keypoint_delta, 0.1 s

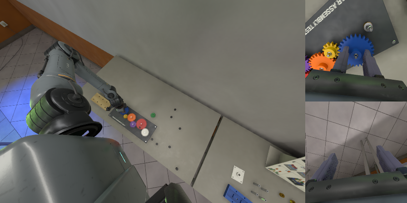R 145 833 -495, 0 100 0, -59 0 81, 94. L -258 876 259, 0 100 0, -20 0 98, 36. Base. Head 54 69. Camera 929, 0 93 36, 100 0 0

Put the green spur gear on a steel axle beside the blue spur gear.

R500500500 L500496500 B500500500 E499500
